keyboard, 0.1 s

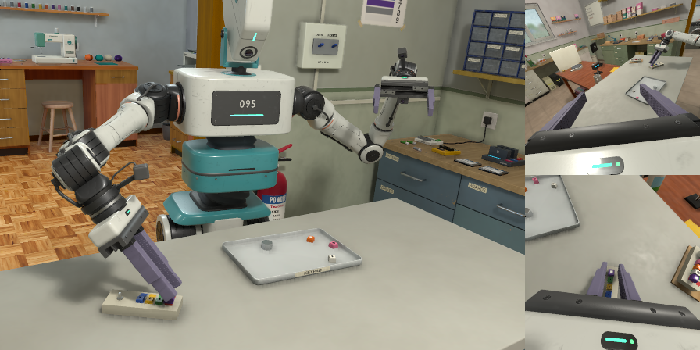R -129 464 772, 61 79 -3, -6 1 -100, 26. L 391 210 1318, -22 30 -93, -97 7 25, 128. Base. Camera 518, 2 30 95, 100 -7 0

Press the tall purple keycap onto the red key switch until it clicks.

R> r1
